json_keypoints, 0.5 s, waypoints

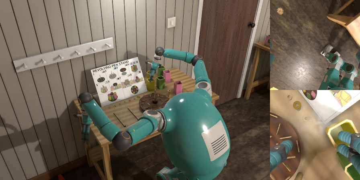R 574 -180 948, 16 23 -96, 71 -70 -5, 71, tips 0 -44 145, 12 44 146, -12 44 147. L 262 549 1008, 0 0 -100, 61 -79 0, 126, tips 0 75 145, 12 -74 147, -12 -74 147. Base. Camera -766 994 1998, 67 -50 -55, -62 -79 -3
{"right": {"points": [554.9, -208.3, 1062.8, 541.9, -148.3, 950.1, 606.6, -212.2, 945.4], "thumb": [0.0, -44.3, 145.0], "index": [11.5, 43.6, 146.5], "middle": [-11.5, 43.9, 146.7]}, "left": {"points": [261.1, 549.4, 1128.4, 306.1, 491.2, 1008.7, 217.1, 607.1, 1008.1], "thumb": [0.0, 75.1, 145.4], "index": [11.5, -74.0, 146.6], "middle": [-11.5, -74.0, 146.6]}, "base": [0.0, 0.0, 0.000]}

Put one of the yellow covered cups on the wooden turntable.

{"right": {"points": [554.7, -209.1, 1062.6, 541.5, -148.8, 950.0, 606.6, -213.0, 945.1], "thumb": [0.0, -44.6, 145.0], "index": [11.5, 44.0, 146.5], "middle": [-11.5, 44.3, 146.7]}, "left": {"points": [261.1, 548.3, 1129.0, 306.1, 490.2, 1009.3, 217.1, 606.1, 1008.8]}, "base": [10.6, -83.9, 0.041]}
